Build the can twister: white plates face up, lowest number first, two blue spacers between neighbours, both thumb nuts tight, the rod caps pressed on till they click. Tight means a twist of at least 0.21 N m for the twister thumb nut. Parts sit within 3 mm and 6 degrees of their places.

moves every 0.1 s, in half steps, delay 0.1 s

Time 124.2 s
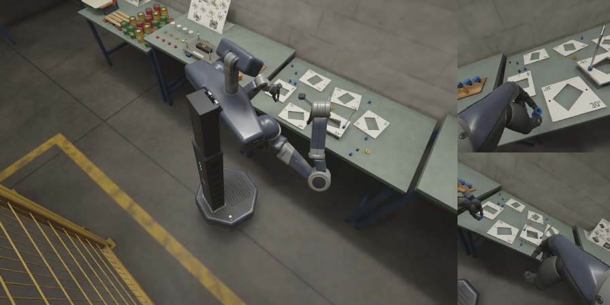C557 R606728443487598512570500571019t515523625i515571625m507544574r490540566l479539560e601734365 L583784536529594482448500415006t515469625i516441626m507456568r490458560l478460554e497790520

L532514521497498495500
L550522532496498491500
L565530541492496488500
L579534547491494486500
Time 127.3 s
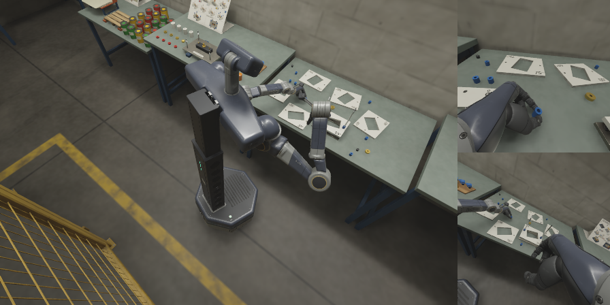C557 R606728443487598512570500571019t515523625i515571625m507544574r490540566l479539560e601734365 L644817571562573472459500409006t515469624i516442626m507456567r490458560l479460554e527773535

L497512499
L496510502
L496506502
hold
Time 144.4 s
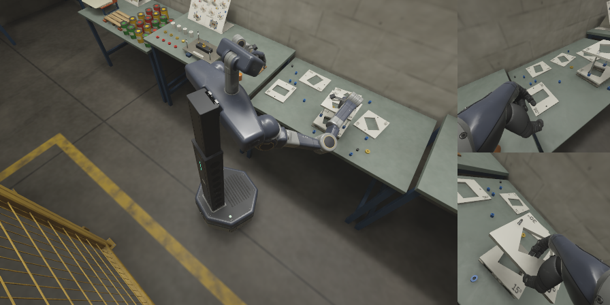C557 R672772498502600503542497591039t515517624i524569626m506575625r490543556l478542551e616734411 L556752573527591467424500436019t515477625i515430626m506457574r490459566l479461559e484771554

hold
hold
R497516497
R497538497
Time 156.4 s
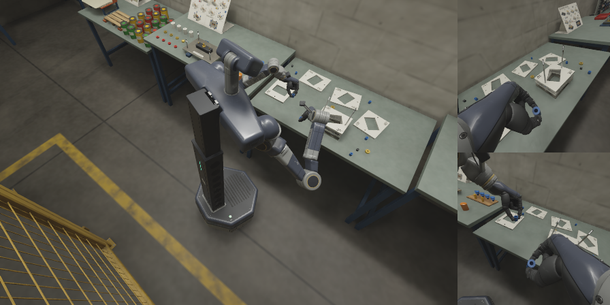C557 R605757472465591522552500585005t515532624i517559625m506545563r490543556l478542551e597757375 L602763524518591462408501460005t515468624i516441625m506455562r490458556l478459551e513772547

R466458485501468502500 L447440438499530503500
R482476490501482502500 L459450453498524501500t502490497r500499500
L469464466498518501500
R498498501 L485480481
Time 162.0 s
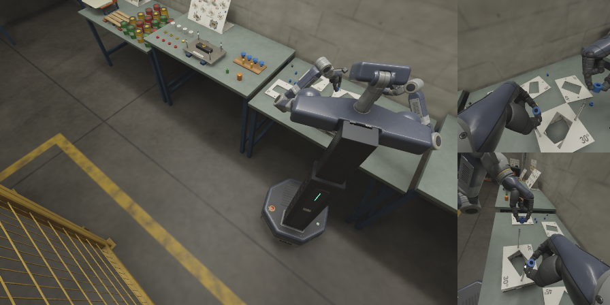C557 R700750496460591486466500594005t517532624i516559626m506545563r490543556l478542551e760752426 L667750523532591473436500423005t516468624i516441625m506455562r490457556l478459551e585766508

R478536510 L478536510
R487532506 L485532505
R496522500 L494524501502498499500
R498514496 L499514498
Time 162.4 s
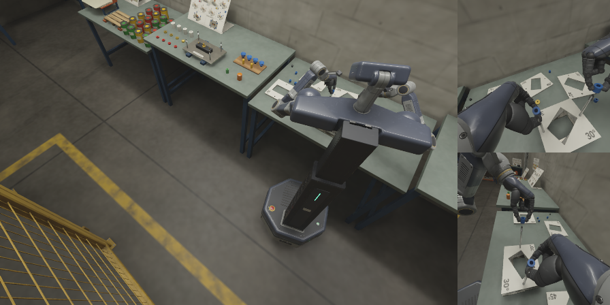C557 R696758499460590485464500593005t517532624i516559626m506545563r490543556l478542551e758757427 L662758526533590473436500423005t516468624i516441625m506455562r490457556l478459551e582772502

R499506498t499509498 L499506498
R499502498 L499502498
hold
hold
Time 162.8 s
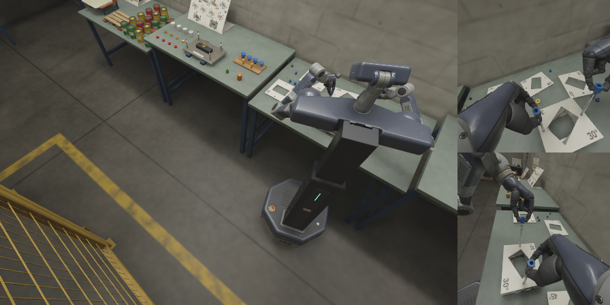C557 R696760499460590485465500593005t516532624i516559626m506545563r490543556l478542551e757758426 L662760526533591474437500422005t516468624i516441625m506455562r490457556l478459551e581774499

hold
R499508498499500498500 L498508496
R499514498 L497516497498502501500
R499514498 L497514499
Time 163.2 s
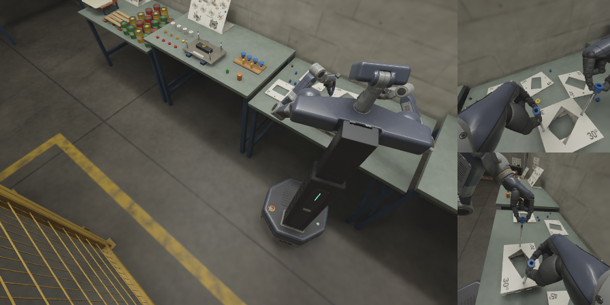C557 R696761499460591485465500593005t516533624i516559626m506545563r490543556l478542551e757759426 L662760526533591474437500422005t516468624i516441625m506455562r490457556l478459551e581774499

R499510498 L499510498500500500500
R499508498 L499510498
R499508498 L499508498
R499506498 L497504499t503490498
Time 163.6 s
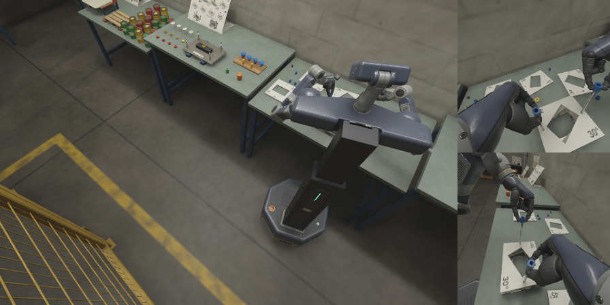C557 R696764499461591485464500593005t516533624i516559626m506545563r490543556l478542551e756760424 L662764526533591473437500423005t516468624i516441625m506455562r490457556l478459551e581776497

L497502499
hold
hold
R499508498t501512496i501487496m500500501r500500501 L499508498t500487496i501513496m500500501l500500501
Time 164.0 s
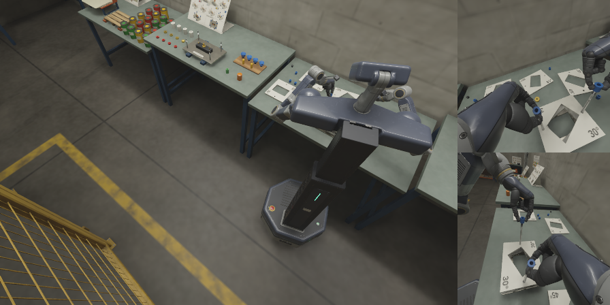C557 R696765499461591485465500593005t516533624i516559626m506545563r490543556l478542551e755761424 L662765526533591473437500423005t517468624i516441625m506455562r490457556l478459551e581776496

R497516497500498500500t502521492i503478491r500499501l501499501e497506493 L499516498t501477491i503521491m500500502r500500501
R497520497t504529487i506471486e496508491 L499518498t502470487i506529486m500500501
R499518498e494510492 L499518498
R498514501t503529487i506469485r500501499l500501500e496510495 L500516500r499500499
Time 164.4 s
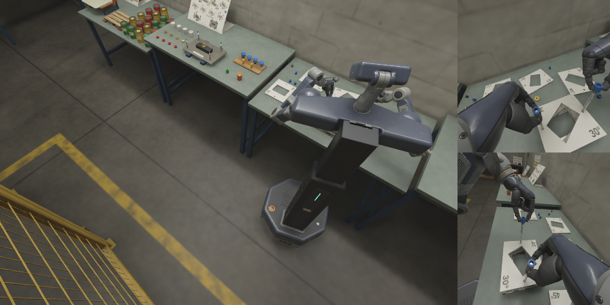C557 R696767499461591484464500593003t516534624i515559626m507545563r490543557l478541551e755762423 L662767526533591473437500423004t517467624i516441625m507455564r490457557l478458551e581778494

R496510502m500500499e497506499 L501510502m500500499l501500499
R499506498l500501499 L499506498i506529486
R502504495 L496504495
R500506496 L497506497
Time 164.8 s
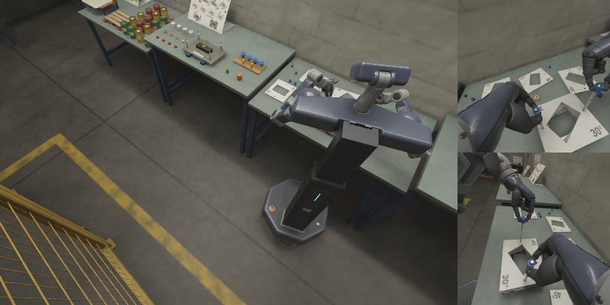C557 R696770499461591484464500593003t516534624i516559626m507545563r490543556l478542551e754764422 L662770526533591473437500423004t517467624i516442625m507455563r489457556l478459551e581780492

R497506499 L499506498
hold
hold
hold
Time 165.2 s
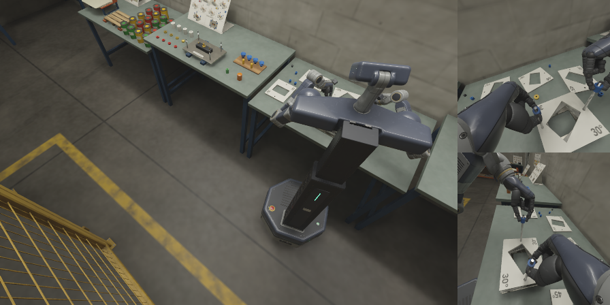C557 R696772499461591484464501593003t516534624i516559626m507545562r490543556l478542551e753764421 L662771526533591473437500423004t517467624i516442625m507455563r489457556l478459551e581780490

hold
hold
R499516498 L499516498
R499536498 L499536498t501471487i506529485
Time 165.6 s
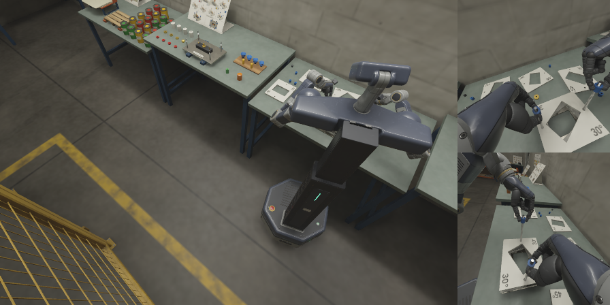C557 R696772499461591484464500593003t516534624i516559626m507545562r490543556l478542551e753764421 L662771526533591473437500423003t517467624i516442625m507455563r489457556l478459551e581780490

R499554498 L499554498502498499500
R499566498 L499566498e498528444
R499574498502502499500e470534468 L499574498
R499574498e468530469 L497576499
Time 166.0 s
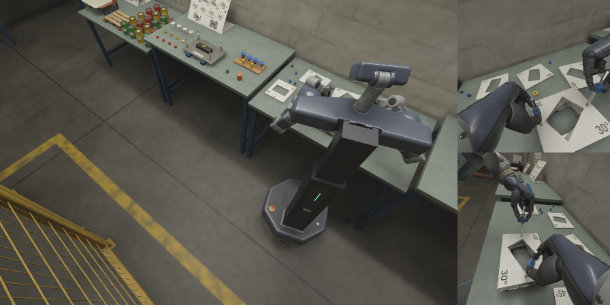C557 R696781499461591484464500593003t516534624i516559626m507545562r490543556l478542551e748771416 L662781525533591474437500422003t515467624i516442625m507455563r489457556l478459551e581786481

R499568498e470526474 L497568499
R499558498e474520481 L499558498
R499544498e481516487 L499544498
R497530499e487510491 L497530499
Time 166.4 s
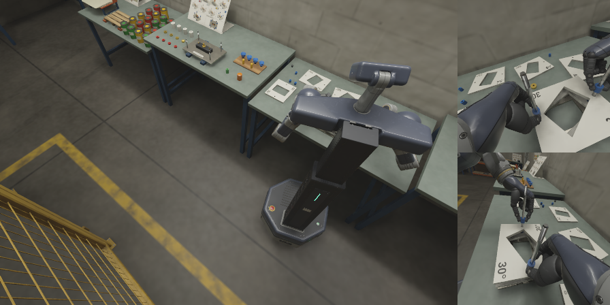C557 R696798499461591485464500593003t516534624i516559626m507545562r490543556l478542551e742777410 L662798526533591474437500422003t515467624i516442625m507455563r489457556l478459551e583790468

R499514498e494504496 L497514499
R499502498e499500498 L499502498
R499500498500500500500e501500502 L499500498
Re501500502
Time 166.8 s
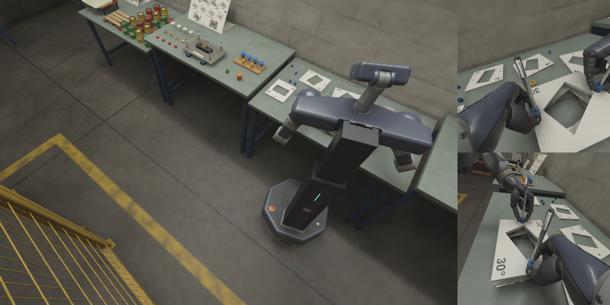C557 R696802499461591485464500593003t516534624i516559626m507545562r490543556l478542551e740778409 L662802526533591474437500422003t514467624i516442625m507455563r489457556l478459551e584791465

hold
Lt505471487
hold
L498500501
hold
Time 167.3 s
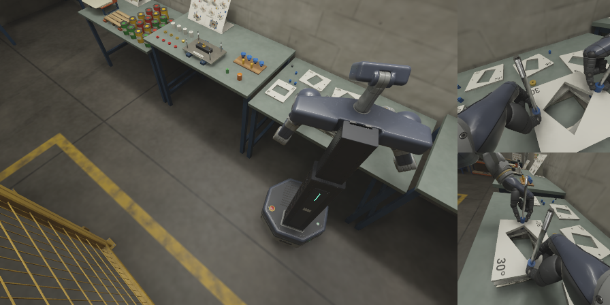C557 R696802499461591485464500593003t516534624i516559626m507545562r490543556l478542551e740778409 L662802526533591474437500422003t515467624i516442625m507455563r489457556l478459551e584791465

R497500499
hold
hold
Rt502515495i503483494 Lt502484495i503515494
Rt499500500i500499500 Lt500499500i500500501
